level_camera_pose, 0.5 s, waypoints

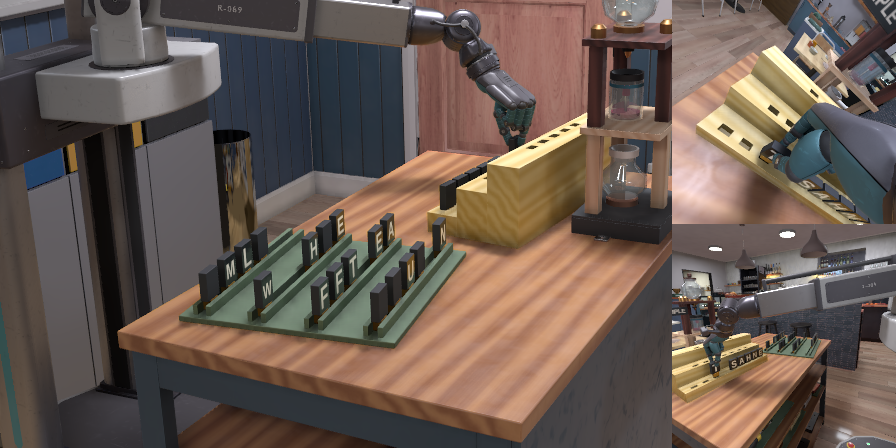R 315 567 2071, -2 100 2, 81 2 -59, 0, tips 15 38 122, 16 61 122, 7 32 70, -8 28 64, -17 31 57. Camera 664, -2 33 94, 100 5 0
R579642768498600502581502441000t500500500i500500500m500500500r500500500l500500500

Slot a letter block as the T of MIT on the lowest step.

R579645768t503515494i502486496r500500498l501500501
